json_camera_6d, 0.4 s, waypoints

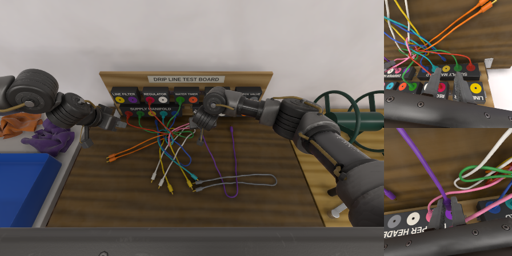R 41 -12 791, -3 11 99, -100 8 -4, 14. L -281 -18 637, 21 13 97, -91 -34 24, 28. Base. Head 0 54. Camera 724, 0 -58 -81
{"right": {"position": [0.041, -0.012, 0.791], "rotation": [0.080, 0.991, -0.108, -0.996, 0.077, -0.039], "gripper": 0.014}, "left": {"position": [-0.281, -0.018, 0.637], "rotation": [-0.358, 0.932, -0.050, -0.910, -0.337, 0.241], "gripper": 0.028}, "base": [0.000, 0.000, 0.000], "head": [-0.001, 0.948]}

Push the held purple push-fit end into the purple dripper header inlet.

{"right": {"position": [0.038, -0.042, 0.836], "rotation": [0.008, 0.994, -0.110, -1.000, 0.008, 0.000], "gripper": 0.000}, "left": {"position": [-0.295, -0.005, 0.629], "rotation": [-0.372, 0.927, -0.054, -0.903, -0.347, 0.254], "gripper": 0.028}, "base": [0.000, 0.000, 0.000], "head": [-0.001, 0.947]}
